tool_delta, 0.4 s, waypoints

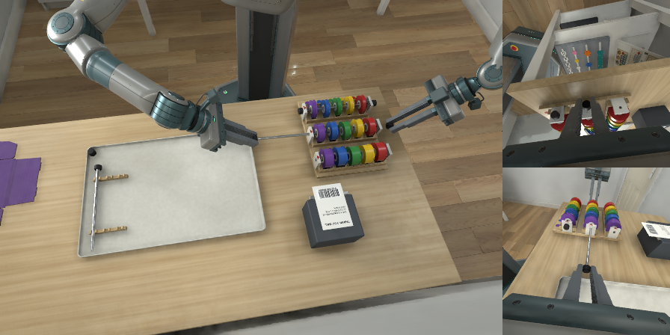R 15 737 443, 75 65 10, 13 0 -99, 18. L 440 745 501, -66 74 -9, 13 0 -99, 19. Base. Camera 786, 2 90 43, 100 -2 0

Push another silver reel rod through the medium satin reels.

R562502575501501499482 L500500500500500500481
